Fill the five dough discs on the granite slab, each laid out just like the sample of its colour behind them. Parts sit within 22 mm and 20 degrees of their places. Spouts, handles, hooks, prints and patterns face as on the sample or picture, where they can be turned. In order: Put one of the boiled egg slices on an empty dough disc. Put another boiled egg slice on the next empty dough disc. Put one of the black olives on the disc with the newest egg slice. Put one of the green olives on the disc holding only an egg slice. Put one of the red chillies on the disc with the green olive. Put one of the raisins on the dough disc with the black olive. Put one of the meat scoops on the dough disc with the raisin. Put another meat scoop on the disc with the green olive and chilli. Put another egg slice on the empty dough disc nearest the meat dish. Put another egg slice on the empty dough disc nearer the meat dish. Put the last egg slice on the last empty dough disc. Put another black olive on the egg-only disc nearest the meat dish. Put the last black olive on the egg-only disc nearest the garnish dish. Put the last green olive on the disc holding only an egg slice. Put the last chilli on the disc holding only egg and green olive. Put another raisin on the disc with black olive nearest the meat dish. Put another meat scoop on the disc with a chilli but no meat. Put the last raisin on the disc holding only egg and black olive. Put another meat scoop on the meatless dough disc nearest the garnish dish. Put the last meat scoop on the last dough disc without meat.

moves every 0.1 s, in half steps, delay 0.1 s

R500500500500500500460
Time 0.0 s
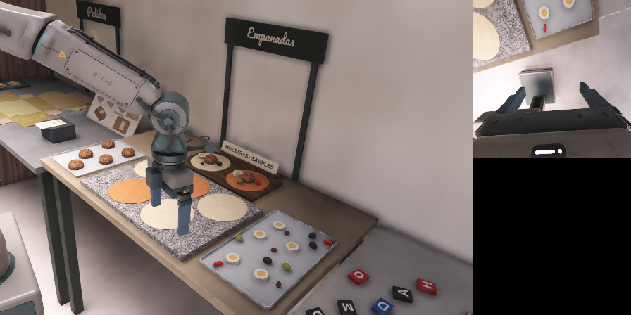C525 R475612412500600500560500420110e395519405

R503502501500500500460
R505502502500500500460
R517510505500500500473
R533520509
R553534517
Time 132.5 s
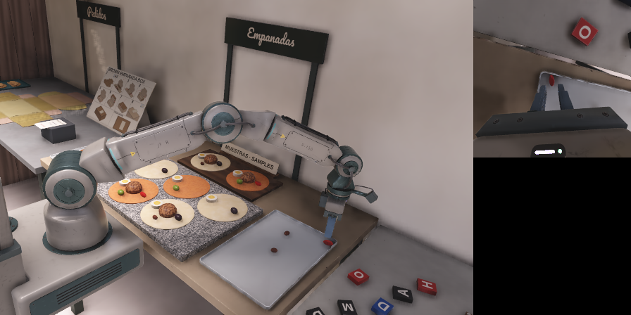C525 R583656469500600500464500407023e499575463

R500532500500498500497
R500532500500498500496
R499528498
R500518500
R500510500
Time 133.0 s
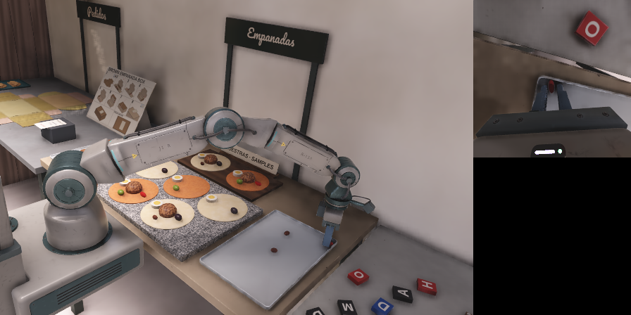C525 R583663469500600500465500406019e500579463

hold
hold
R500500500500500500497
R500500500500500500496
R500500500500500500497
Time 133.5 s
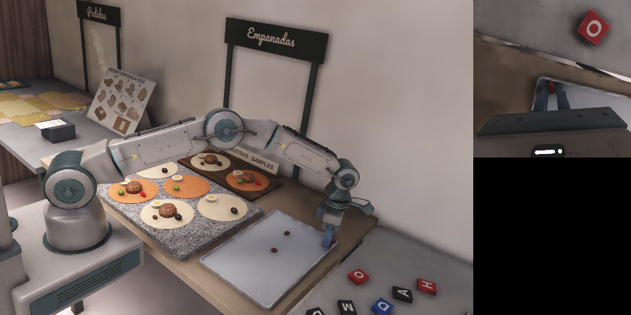C525 R583664469500600500465500406015e500579463

hold
R498500501500500500497
hold
R500498500
R500492500
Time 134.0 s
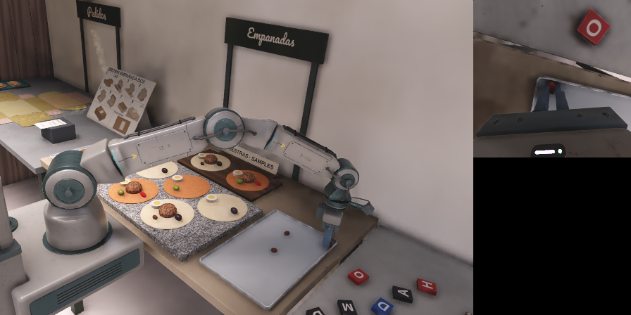C525 R583664469500600500465500406012e500579464

R500482500
R500468500
R500460500
R500462500
R500470500
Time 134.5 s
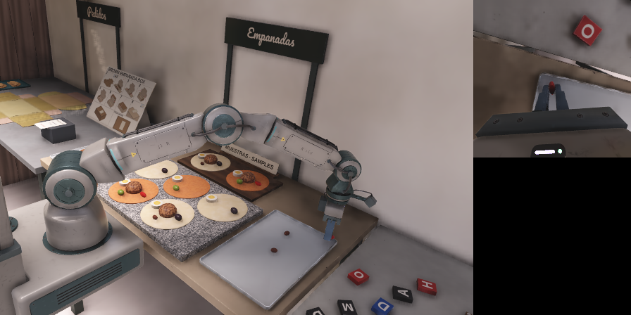C525 R583656469500600500465500406012e498575463

R500484500
hold
hold
R496496501500502500500
R489492506
R472490516500504500500
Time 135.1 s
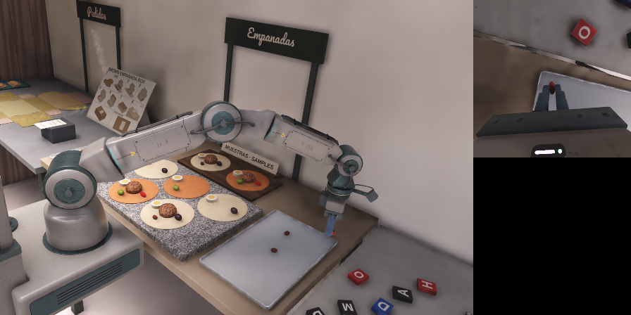C525 R582653469500600500464500407012e497573464

R452490526500506500500
R431492538500508500500
R414496545500510500500
R406498551500510500500
R402498552500508500500
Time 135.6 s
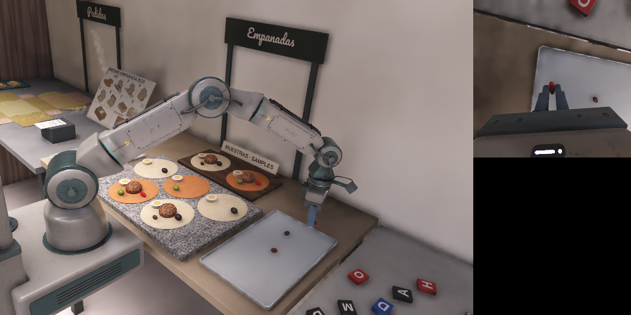C525 R565652479500600500458500409012e484555471

R402498552500508500500
R402500552500510500500
R402500552498510501500
R402498552498510501500
R402498552500510500500
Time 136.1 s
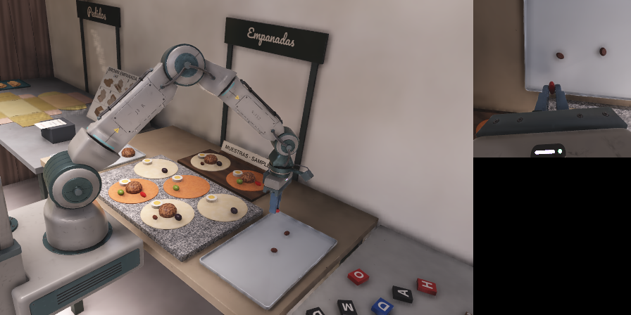C525 R539652493501600500450500413012e467542479

R402500552501510502500
R404500551501508502500
R404500551500508500500
R402498552500510500500
R402498552500510500500
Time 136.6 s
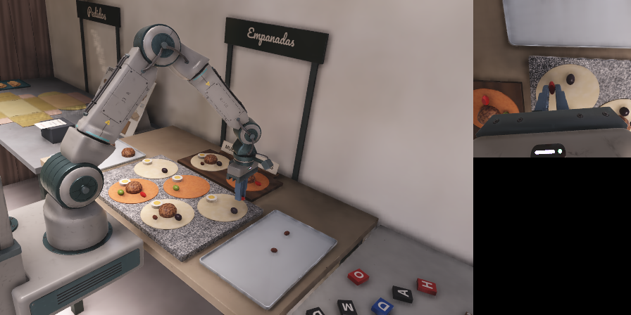C525 R512652507501600500443501418012e450534483

R404500551500508500500
R404502551501508502500
R411506549501510502500
R423514540500510500500
R444524528500506500500
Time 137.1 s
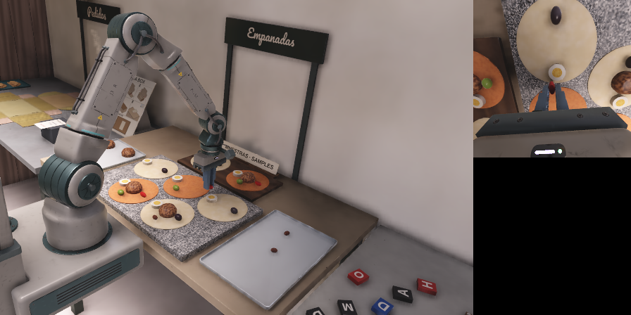C525 R487653520500600500435501424012e437530487

R466530518500504500500
R486528509
R494520502
R498510501
R500504500501500502511
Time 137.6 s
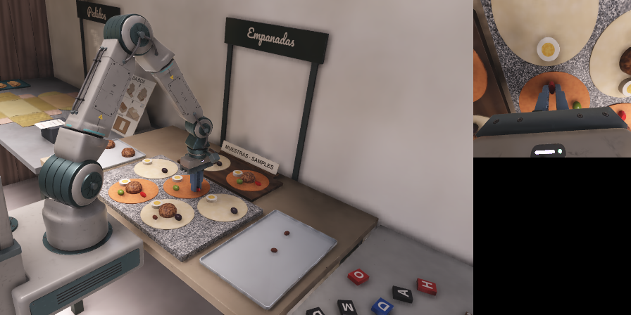C525 R480659523501600500433500425012e436532491

hold
hold
hold
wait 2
R502490499
R503478497500498500500
